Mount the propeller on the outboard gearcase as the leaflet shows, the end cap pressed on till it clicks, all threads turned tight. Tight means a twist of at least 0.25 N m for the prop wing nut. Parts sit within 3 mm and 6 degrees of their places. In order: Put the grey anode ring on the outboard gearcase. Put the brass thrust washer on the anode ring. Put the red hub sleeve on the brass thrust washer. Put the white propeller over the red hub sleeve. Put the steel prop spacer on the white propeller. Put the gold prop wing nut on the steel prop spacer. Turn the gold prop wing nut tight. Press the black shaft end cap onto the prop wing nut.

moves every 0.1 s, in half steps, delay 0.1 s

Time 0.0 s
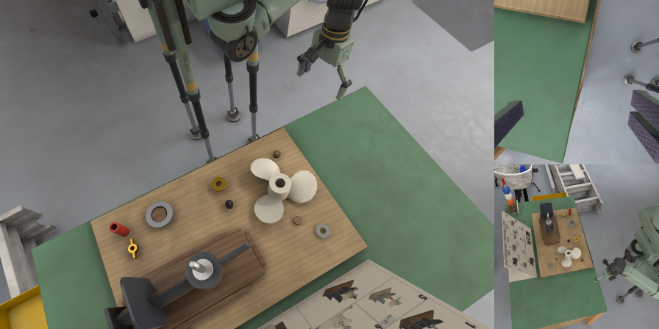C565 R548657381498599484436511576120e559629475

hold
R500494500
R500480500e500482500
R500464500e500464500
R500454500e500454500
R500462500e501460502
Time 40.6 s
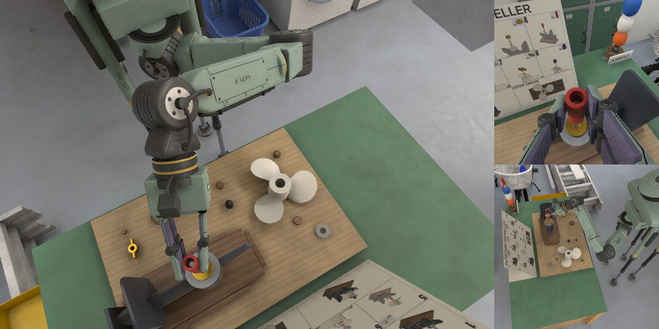C565 R476623262509564423401500488023e523622372

R498560501
R498542501
R500526500
R500510500
hold
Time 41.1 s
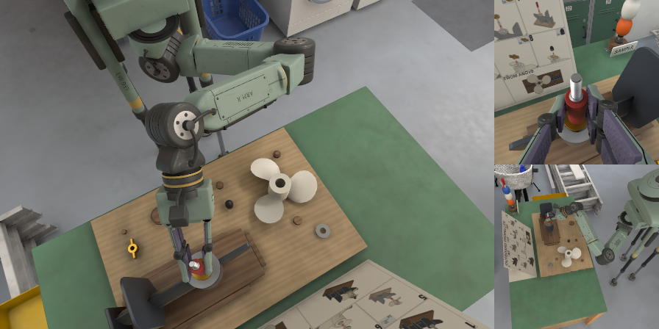C565 R476632262509564423401500489023e525627373

hold
R500502500502498499521
hold
R500500500500500500500
R502498499
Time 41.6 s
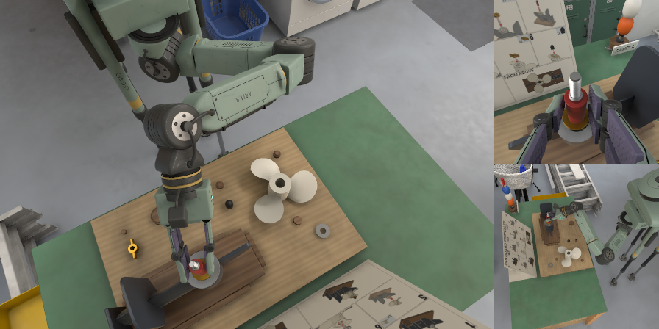C565 R476633262510564424401500488034e525627373

hold
hold
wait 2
R498494517
R497486538
R500480565500498500500
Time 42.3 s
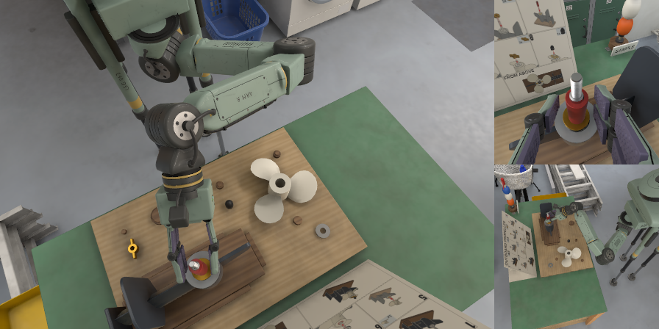C565 R476632264509564424401500488044e525626375

R509480583500496500528
R533500589503484501500
R559522587505472502500
R573538584505466502500
R579542583503466501500
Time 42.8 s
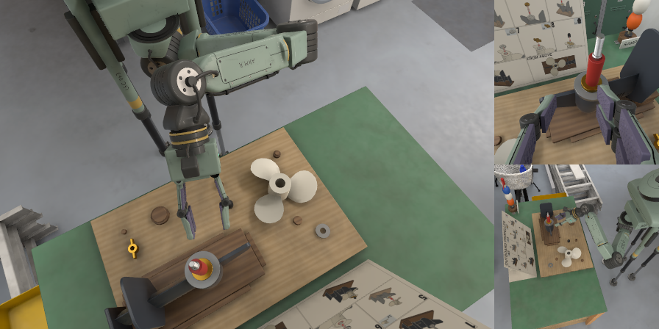C565 R482631282517565426402500478055e528626390

R583544581503466501500
R581542578502466499500
R579542578502466499500
R578544577500466500500
R571548571499468498500
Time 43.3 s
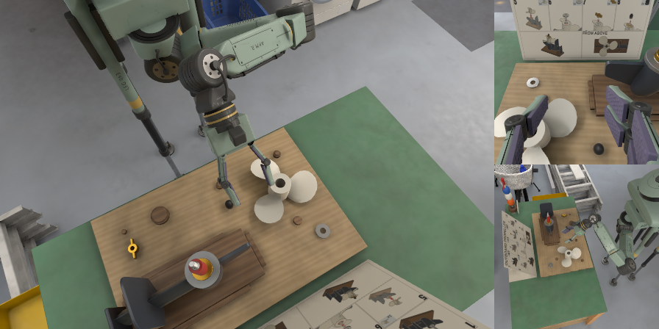C565 R504643305539565435415500448072e528634417

R560550559499472498500
R537544537499482498500
R518536518
R505522506
R501508502
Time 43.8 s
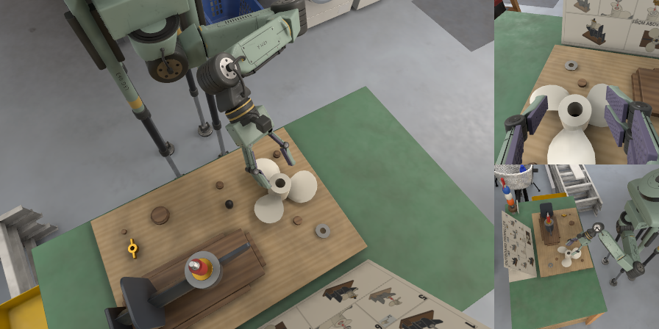C565 R515654316550564442424500435072e526641427

hold
hold
R502516495
R506534490501498502500
R510546488
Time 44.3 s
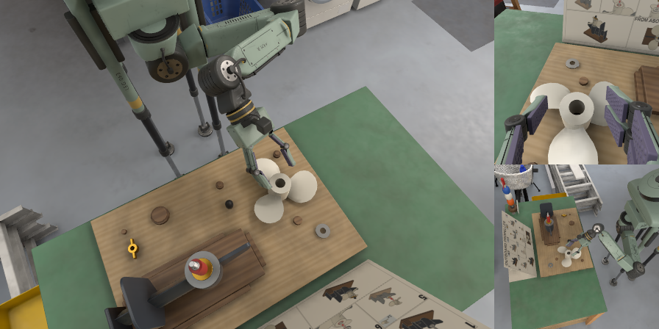C565 R515655316550564442424500435072e526642427

R508544489500498500500
R505534493
R503518496
R502508499
hold
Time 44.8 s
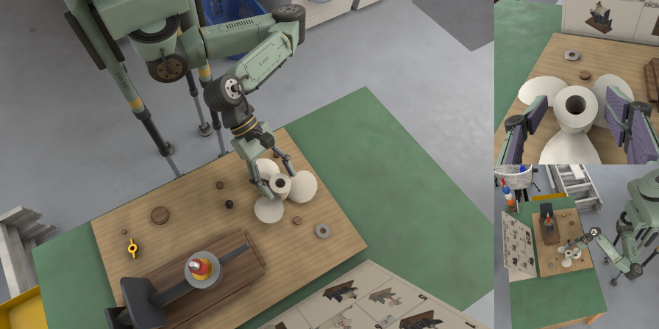C565 R517664313551564443425500434072e527646426

hold
R500500500500500500460
R500500500500500500460
R500500500500500500460
R500500500500500500460
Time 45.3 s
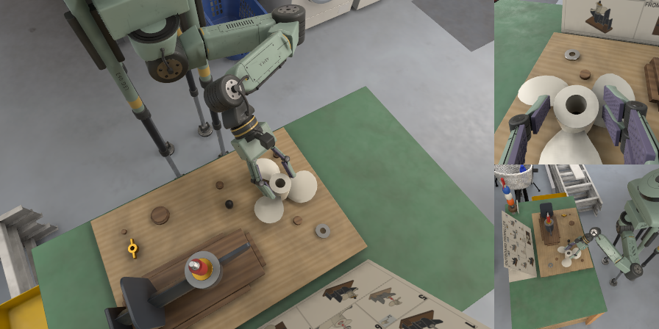C565 R517664313551564443425500434058e527647426

R500500500500500500460
R500500500500500500460
R500500500500500500490
R500500500500500500490
R500500500500500500490
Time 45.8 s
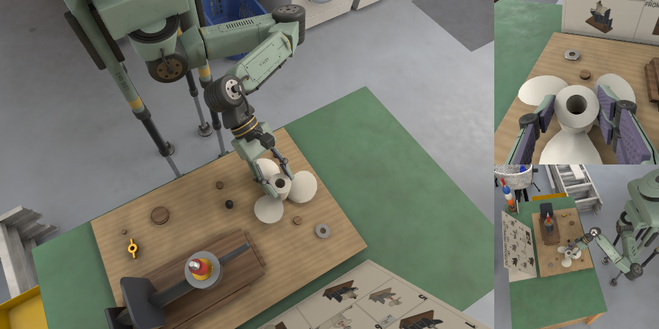C565 R517664313551564443425500434052e527647426

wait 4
R500486500
R499470498
R494444492500502500500
R486424482500504500500
R475408470500510500500
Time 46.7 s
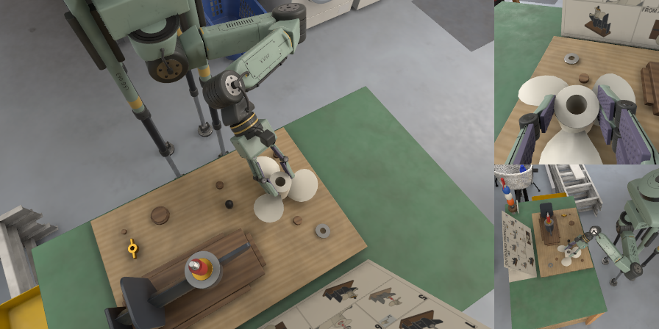C565 R516657312550565443424500435051e528641422

R468406460500514500500
R463404454500516500500
R463406454499514498500
R463406454499514498500
R463404454499516498500
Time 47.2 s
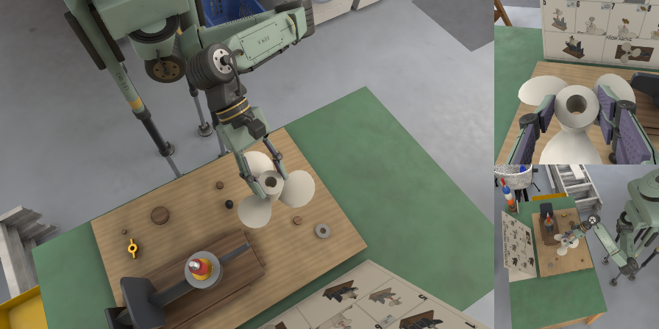C565 R507634302543566438417500444051e528625408

R464406456498516501500
R463404454498516501500
R462406452497516499500
R460410449499516498500e479454439
R455418444497518499500
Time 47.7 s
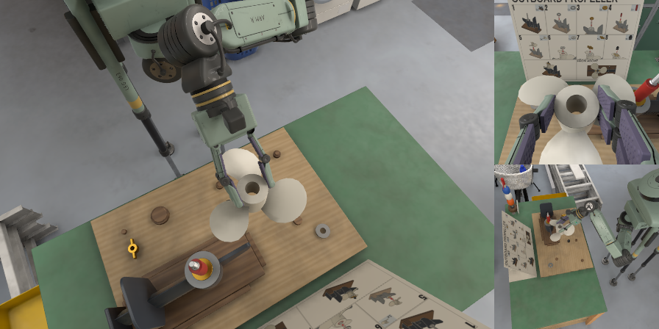C565 R499612291534566433411500455051e525614396

R446428436497518499500
R440454428497518499500e473472426
R434476421497516499500e476500406
R437500422497516499500e480516409
R443514430497514499500e484516430
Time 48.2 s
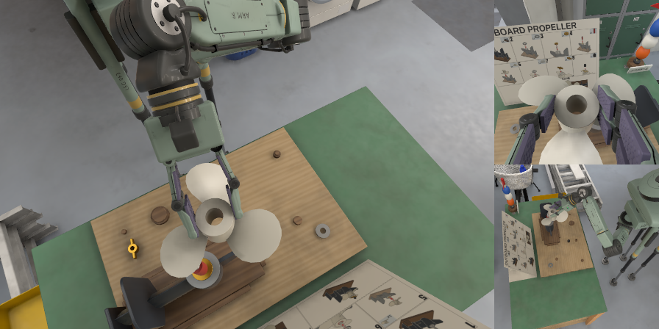C565 R484598272522566428405500470051e517608372

R459516451497510499500
R475512473
R490508489
hold
hold
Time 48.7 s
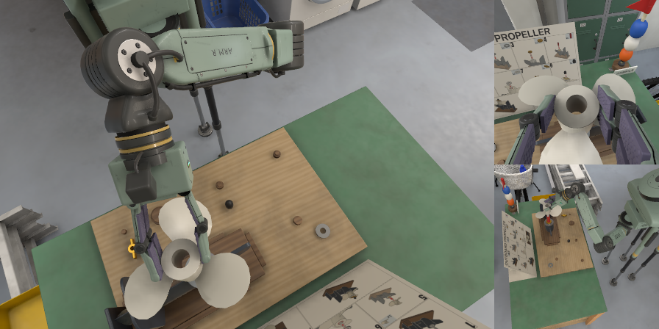C565 R476601262518565426403500476051e515609365

hold
hold
R498510501500500496500
R496524500500500491500
R493536499501500488500
R490538498502500487500
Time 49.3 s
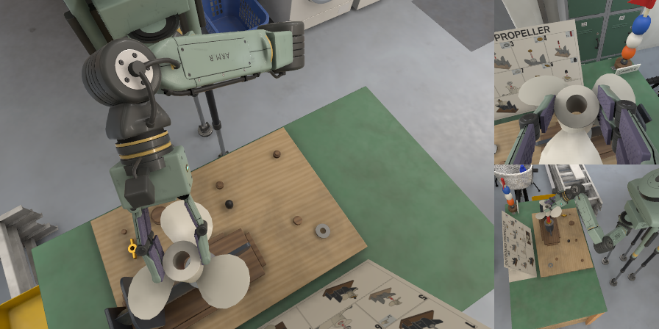C565 R476605262521564426403504476051e516609366

R493534499503500489500
R494524501
R498516501501500497500
R500510500
R501504502
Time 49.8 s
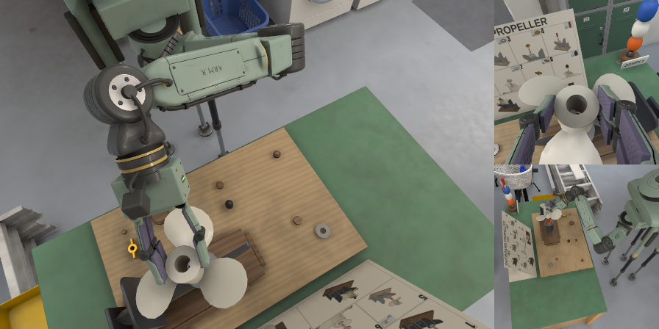C565 R474612261525564427404510476051e516610365

R504502503
R506502503
R505502502
R505502502497500504500
R506504503497500508500
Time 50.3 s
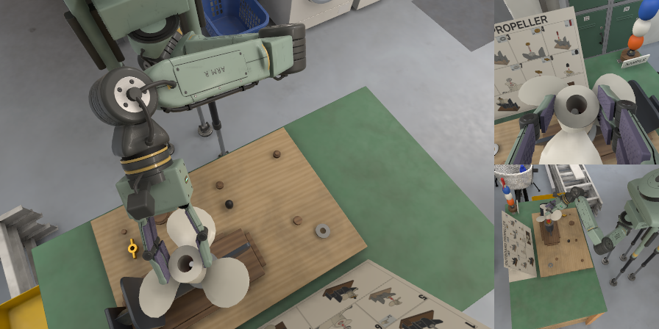C565 R475613262525564427403510476051e517611366

R506508503498500513500
R505510502496500513500
hold
hold
R498498501500500500500
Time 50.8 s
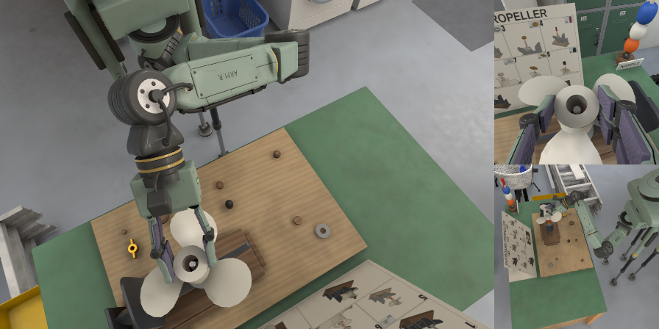C565 R476615262519564426403501476051e519616368

hold
R500502500
R498518501
R498538501
R499550503
